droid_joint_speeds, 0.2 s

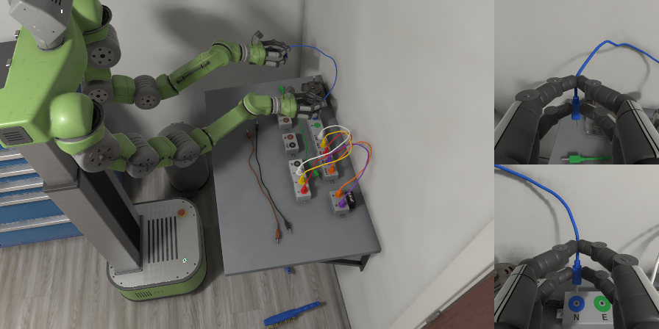R joints -33 33 10 48 -61 -41 173, 780 99 105, 99 0 -17, 0 -100 2, 0, tips 18 -4 147, 18 7 147, -18 11 146, -18 -11 146. L joints 10 -24 71 66 16 -45 98, 691 299 195, 95 13 -27, 13 -99 -1, 0, tips 18 5 148, 18 -6 147, -18 -11 145, -18 11 145. Torso joints 682. Base. Camera 440 -899 1246, 3 56 -82, 99 -14 -6

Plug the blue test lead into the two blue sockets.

[-0.01, 0.13, -0.41, 0.32, 0.06, -0.03, -0.06, 1.00, 0.000, 0.000, 0.000, 0.000, 0.000, 0.000, 0.000, 0.000, 0.000, 0.000, 0.000, 0.000, 0.00, -0.03, 0.09, -0.05, 0.00, -0.01, 0.01, 1.00, 0.000, 0.000, 0.000, 0.000, 0.000, 0.000, 0.000, 0.000, 0.000, 0.000, 0.000, 0.000, -0.014, 0.000, 0.000, 0.00]
